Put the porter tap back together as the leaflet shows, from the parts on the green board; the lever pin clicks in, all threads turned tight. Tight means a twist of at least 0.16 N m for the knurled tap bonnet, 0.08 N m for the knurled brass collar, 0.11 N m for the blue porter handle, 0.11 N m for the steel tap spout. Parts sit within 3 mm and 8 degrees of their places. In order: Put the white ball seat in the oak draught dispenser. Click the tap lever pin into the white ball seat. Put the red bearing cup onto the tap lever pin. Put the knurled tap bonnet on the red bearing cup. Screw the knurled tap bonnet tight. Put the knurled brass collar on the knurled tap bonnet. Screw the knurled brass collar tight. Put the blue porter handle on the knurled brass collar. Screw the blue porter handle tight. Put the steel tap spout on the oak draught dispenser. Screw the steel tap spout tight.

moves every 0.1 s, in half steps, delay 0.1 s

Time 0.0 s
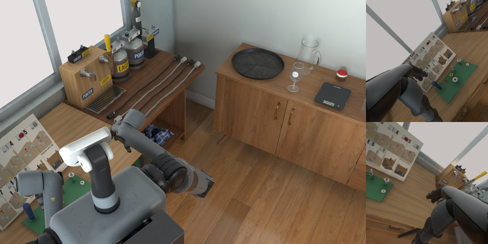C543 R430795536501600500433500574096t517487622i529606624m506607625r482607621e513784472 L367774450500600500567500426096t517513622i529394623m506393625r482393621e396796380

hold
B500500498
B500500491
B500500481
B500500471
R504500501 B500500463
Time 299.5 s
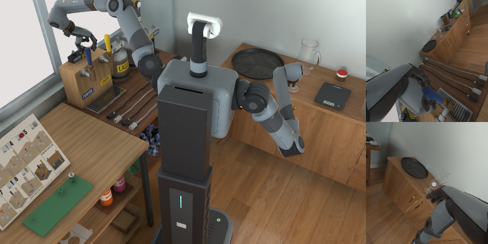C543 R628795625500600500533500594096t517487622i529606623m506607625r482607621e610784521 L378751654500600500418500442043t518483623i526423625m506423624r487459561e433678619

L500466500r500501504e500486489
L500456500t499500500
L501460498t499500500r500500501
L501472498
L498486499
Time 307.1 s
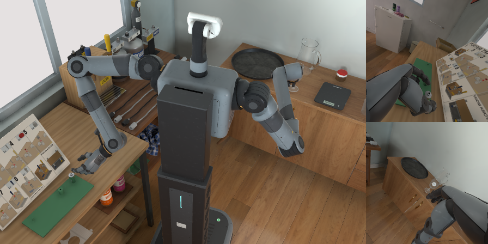C543 R628795625500600500533500594096t517487622i529606623m506607625r482607621e610784521 L380821523417552521514484598025t517482623i526425625m506456575r487460567e393722573

L498522499499480502500
L497506503500494500500
hold
hold
hold
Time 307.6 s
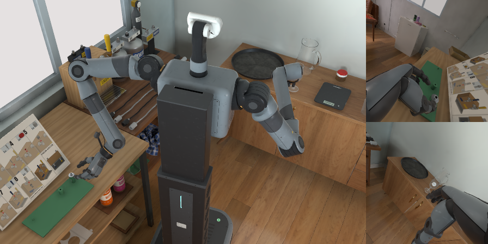C543 R628795625500600500533500594096t517487622i529606623m506607625r482607621e610784521 L380827521414550505496485599025t517482623i526425625m506456575r487460567e393725573

hold
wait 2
L493512502
L484524503
L473534503
L467540503
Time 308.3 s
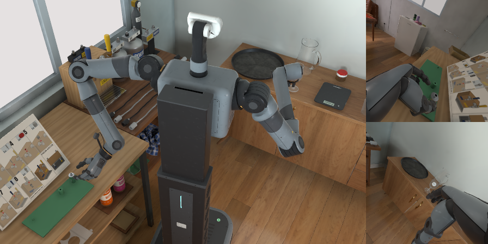C543 R628795625500600500533500594096t517487622i529606623m506607625r482607621e610784521 L379829521414550505497485599025t517482623i526425625m506456575r487460567e393726573

L471534504
L480522503
L491510501
L498504499
hold
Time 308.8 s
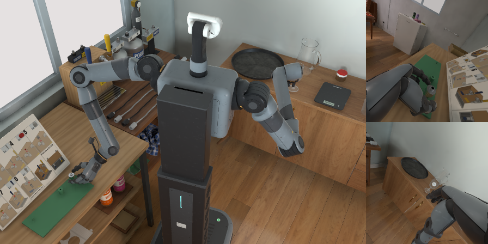C543 R628795625500600500533500594096t517487622i529606623m506607625r482607621e610784521 L372837522414550505497485599025t517482623i526425625m506456575r487460567e394731571

hold
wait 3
Lt499496500i499505500
hold
Lt500496500i500505500
Lt500496500i499506500
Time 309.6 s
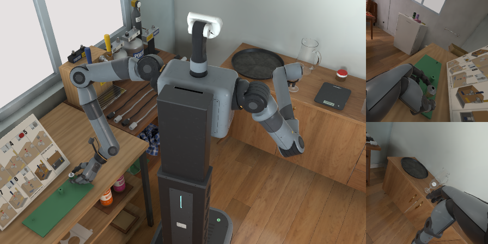C543 R628795625500600500533500594096t517487622i529606623m506607625r482607621e610784521 L372837522414551505497485599020t517479623i526429625m506456575r487460567e394731571

Lt500496500i499506500
Lt500496500i499506500
Lt500496500i499506500
Lt500496500i500501500
Lt501491498i499510496m500500499r500500499
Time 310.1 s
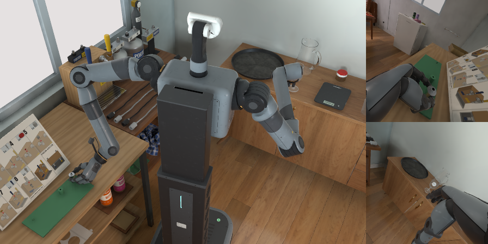C543 R628795625500600500533500594096t517487622i529606623m506607625r482607621e610784521 L372837522414550505497485599012t517475624i525436626m506456575r487460567e394731571

Lt502481494i498521491m500500497r500500497
Lt503473490i498528487
Lm500500497r500500497
L500494500t505473491i498527488m500500497r500500497
L501486498t505474491m500500497r500500497
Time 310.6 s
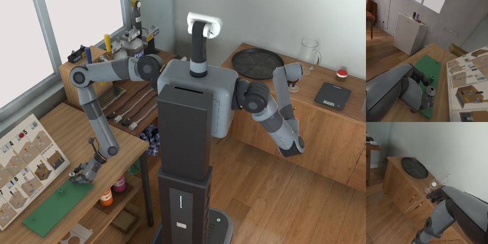C543 R628795625500600500533500594096t517487622i529606623m506607625r482607621e610784521 L372837522414550505497484599008t515472623i525438624m506456571r487460563e394731571

L501478498m500500497r500500497
L500468500
L501466498t508474491m500500497r500499497
L501470498
L500480500m500500497r500499498
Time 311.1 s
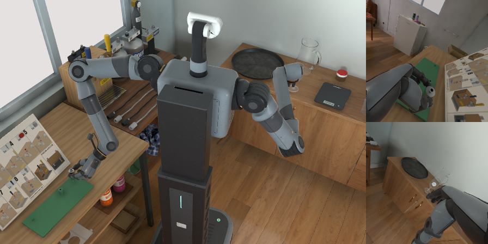C543 R628795625501600500533500594096t517487622i529606623m506607625r482607621e610784521 L372830522414551505496485599008t513472623i525439625m506456567r487459558e393725573

L499490502
hold
L500500500m500499499r500499499
hold
hold
L495490490497500501500t509473490r500499500
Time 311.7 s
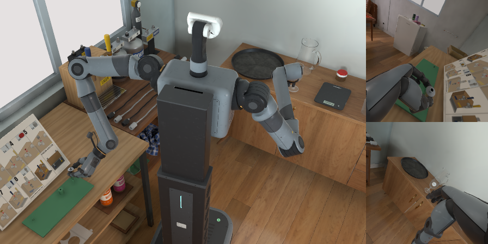C543 R628795625501600500533500594096t517487622i529606623m506607625r482607621e610784521 L372828522414551505497485599009t514472623i525439625m506455564r486458556e393723574

L487476476494498504500
L477454458489496507500
L471434440483496511500
L467418428480494514500
L466408424480494514500
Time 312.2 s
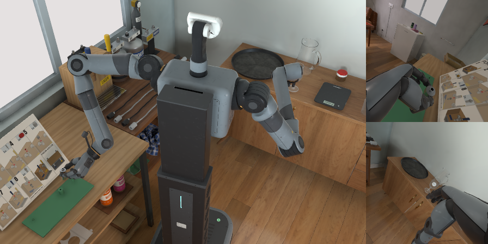C543 R628795625501600500533500594096t517487622i529606623m506607625r482607621e610784521 L367816511411545498495494600009t515472623i525438625m506455564r486457557e393719575

L469400427478494513500
L472396430477494515500
L475392435477494515500
L479390441477494515500
L482388444477494515500
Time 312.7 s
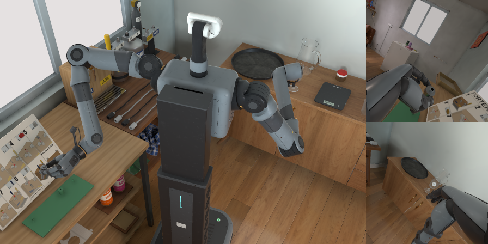C543 R628795625501600500533500594096t517487622i529606623m506607625r482607621e610784521 L359787491406531485489514598009t515472623i525438625m506455564r486457557e393711577

L485384448477494515500
L489382453478496513500
L494380459478496513500
L498376465477494515500
L501376468477494515500
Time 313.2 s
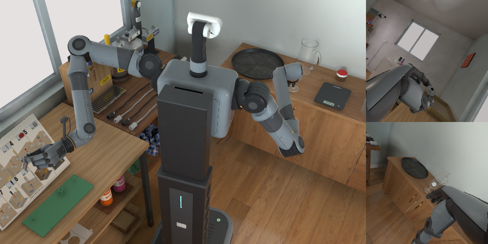C543 R628795625501600500533500594096t517487622i529606623m506607625r482607621e610784521 L355750477404512475480534592009t515472623i525438625m506455564r486457557e395703581

L503376474477496515500
L508374479477496515500
L511374487477494515500t508474491i498527487
L514374492477496515500
L518374498476496513500
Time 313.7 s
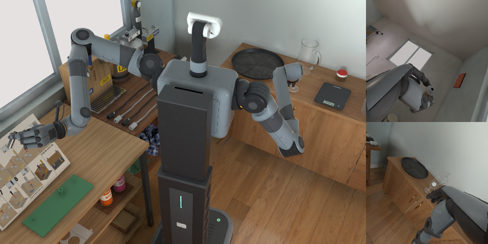C543 R628795625501600500533500594096t517487622i529606623m506607625r482607621e610784521 L357718472405495470471548583009t516472623i525438625m506455564r486457557e397698584

L523374502476496513500
L527374508477496515500
L527376514477496515500
L530378522477494515500
L535380526477494515500
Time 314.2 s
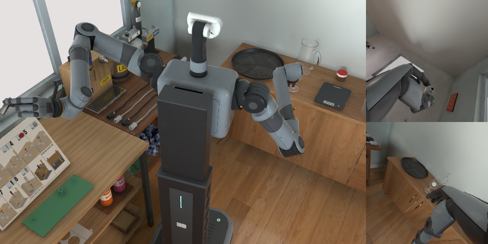C543 R628795625501600500533500594096t517487622i529606623m506607625r482607621e610784521 L364683474408477470462561570009t517472623i525439625m506455564r486457557e400695589

L538382531476496513500
L540386536476496513500
L542388541477496515500e514488520
L545390546477496515500
L548394554476496513500
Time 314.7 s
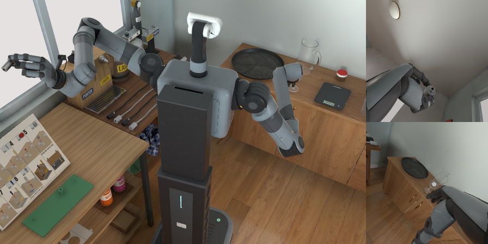C543 R627795625501600500533500594096t517487622i529606623m506607625r482607621e610784521 L375651484413459473451569553009t517472623i525439625m506455564r486457557e403692595

L553398558476494513500
L554404562478494513500
L554406567478496513500
L557410572476496513500
L560416575476494513500
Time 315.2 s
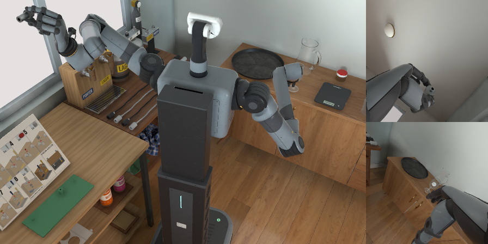C543 R628795625501600500533500594096t517487622i529606623m506607625r482607621e610784521 L390623502420444480440572535009t517472623i525439625m506455564r486457557e407691601

L562422580476494514500
L563428583478496513500
L564434587478496513500e514502524
L564438592476494513500
L566444592476494513500
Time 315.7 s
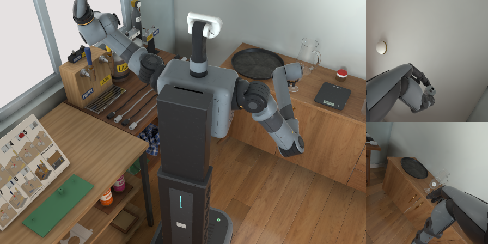C543 R628795625501600500533500594096t517487622i529606623m506607625r482607621e610784521 L408602525428431490430570516009t517472623i525439625m506455564r486457557e410693607

L567452595478494513500
L569458598478494513500
L569464602478494513500
L568470604478494513500e511514521
L570476605478494513500e510514519
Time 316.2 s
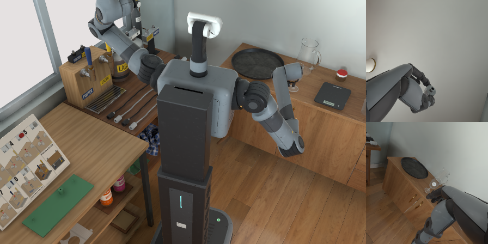C543 R628795625501600500533500594096t517487622i529606623m506607625r482607621e610784521 L427590553437422501422563497009t517472623i525439625m506455564r486457557e412696612

L568484606478492513500e509516516
L568490606477492515500t505473490e507518515
L567498608478494513500
L567504608478494513500
L567512608478492513500
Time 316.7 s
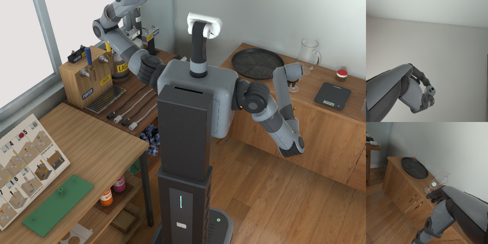C543 R628795625500600500533500594096t517487622i529606623m506607625r482607621e610785521 L446587583447417514416550480009t517472623i525439625m506455564r486457557e414701617

L565518607478492513500
L563526606480492514500
L563532606479492516500e507524515
L562538604479492516500
L560544603480492514500
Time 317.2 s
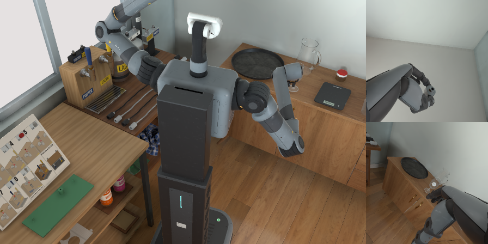C543 R628795625501600500533500594096t517487622i529606623m506607625r482607621e610784521 L464594614457414527413533465009t517472623i525439625m506455564r486457557e416707621

L557552600480492514500
L556558597479492516500
L552564596481492517500
L549568593481492517500
L548574590481492517500
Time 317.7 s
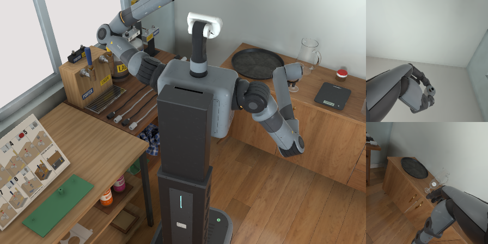C543 R628795625501600500533500594096t517487622i529606623m506607625r482607621e610784521 L481612644467415541413511452009t516472623i525439625m506455564r486457557e416715623

L545580587481492517500
L542586584481492517500
L539592580481492517500
L534596574483490517500
L532600569483492517500
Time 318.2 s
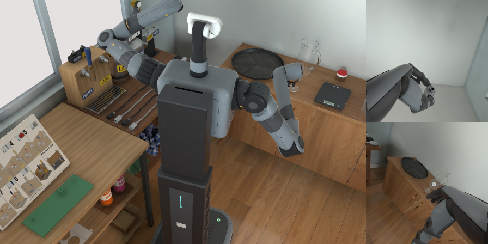C543 R628795625500600500533500594096t517487622i529606623m506607625r482607621e610784521 L492634665476418552417490446009t516472623i525439625m506455564r486457557e416722623

L529604566483492517500
L524608562482492519500
L520612556482492519500
L518614549484492520500
L514618543484494520500
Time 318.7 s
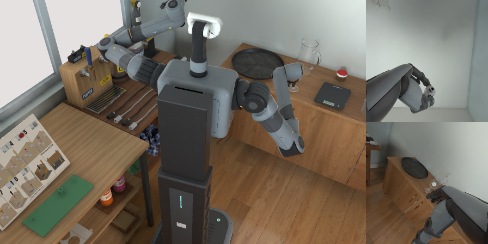C543 R628795625500600500533500594096t517487622i529606623m506607625r482607621e610784521 L499665683485424563425467443009t516472623i525439625m506455564r486457557e414730622

L511620540484494520500
L506622536484494520500
L502624530484494520500
L498626523485494522500
L496624518487494523500
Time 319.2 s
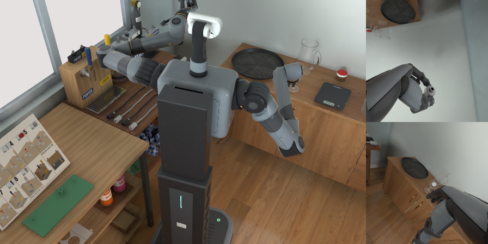C543 R628795625500600500533500594096t517487622i529606623m506607625r482607621e610784521 L502699693495432573437446445009t516472623i525438625m506455564r486457557e412738617

L489624513487494523500
L485626507487494525500
L480626501487496525500
L480616497489496524500
L486572497494498515500
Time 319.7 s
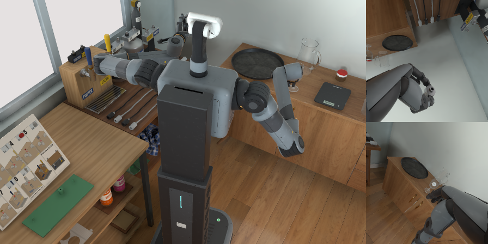C543 R628795625500600500533500594096t517487622i529606623m506607625r482607621e610784521 L498735696507441581454426450009t516472623i525438625m506455564r486457557e407744611

hold
L500500500497500501500
hold
hold
hold
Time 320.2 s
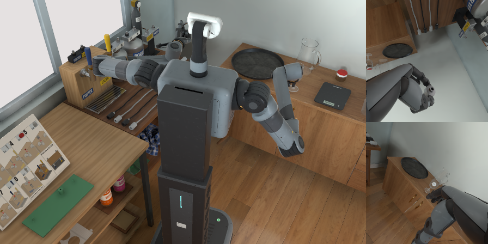C543 R628795625500600500533500594096t517487622i529606623m506607625r482607621e610784521 L497741696509443582458423451009t516472623i525438625m506455564r486457557e406744609

hold
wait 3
L484552492496498511500
L469604486493498525500
L458622480493498531500
L453620476490500533500e481494472
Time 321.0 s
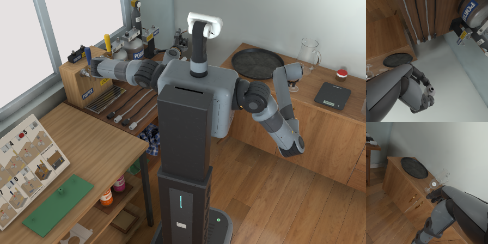C543 R628795625500600500533500594096t517487622i529606623m506607625r482607621e610784521 L493755694515448584469417454009t516472623i525438625m506455564r486457557e404745606

L449616471491502535500e480484473
L444612467493502536500e478482473
L435606463493502538500
L429600461494504540500
L422592458494506540500
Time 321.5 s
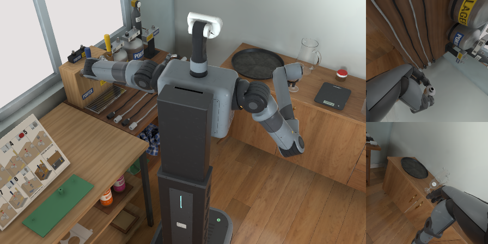C543 R628795625500600500533500594096t517487622i529606623m506607625r482607621e610784521 L478787685532462587499408461009t516472623i525438625m506455564r486457557e399741598

L413586458495508543500
L404578459494510545500
L398568458494510545500
L392556458496510545500
L385546458495512547500
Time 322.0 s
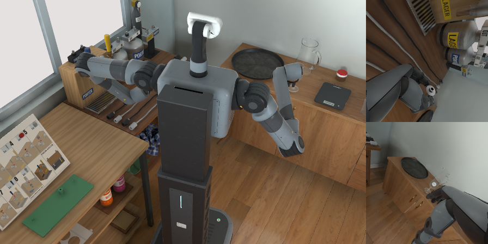C543 R628795625500600500533500594096t517487622i529606623m506607625r482607621e610784521 L452810673551484585533413464009t516472623i525438625m506455564r486457557e394731592

L380532460495512547500
L378522462495512547500
L377510463494510547500
L376500465494510545500
L376490465495508543500
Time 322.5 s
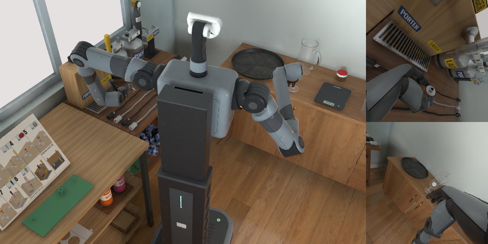C543 R627795625500600500533500594096t517487622i529606623m506607625r482607621e610784521 L419817662561514578564434462009t516472623i525439625m506455564r486457557e394716589

L376482465493508542500
L379472464493506542500
L383466464494504540500
L393464465493504536500
L407464468495502530500
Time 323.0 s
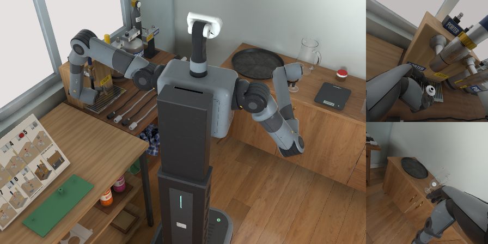C543 R628795625500600500533500594096t517487622i529606623m506607625r482607621e610784521 L385811651554543572583461461009t516472623i525439625m506455564r486457557e397702588

L432472477496500522500
L460482487498500512500
L481492493
L494498498499498502500
hold
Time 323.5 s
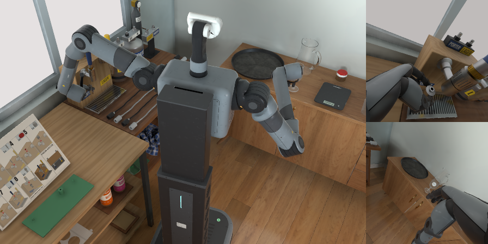C543 R628795625501600500533500594096t517487622i529606623m506607625r482607621e610784521 L372806647549552570587472461009t516472623i525439625m506455564r486457557e400697589

L503500499500500500500
hold
hold
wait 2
L504496506501500503500
L510494514502500505500
